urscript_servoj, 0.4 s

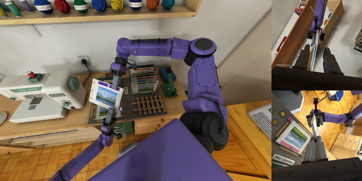R joints 115 47 66 97 -1 -94 29, 442 -103 1029, -42 57 -71, -42 57 71, 4. L joints 26 33 97 102 68 -75 -92, 371 -42 935, 42 -57 71, 42 -57 -70, 36. Torso joints 716. Base. Head -31 54. Camera 113 -38 1423, 50 -31 -81, -52 -85 0
servoj([2.0040, 0.8134, 1.1435, 1.6858, -0.0099, -1.6321, 0.5100]) # right
rq_move(245) # right
servoj([0.4540, 0.5700, 1.6849, 1.7851, 1.1878, -1.3050, -1.6061]) # left
rq_move(158) # left
set_torso([0.716])
set_base([0.000, 0.000, 0.0000])
set_head([-0.5455, 0.9390])

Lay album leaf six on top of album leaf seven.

servoj([2.0033, 0.8143, 1.1439, 1.6863, -0.0104, -1.6311, 0.5081]) # right
rq_move(255) # right
servoj([0.4544, 0.5697, 1.6851, 1.7853, 1.1881, -1.3041, -1.6065]) # left
rq_move(255) # left
set_base([0.000, 0.000, 0.0006])
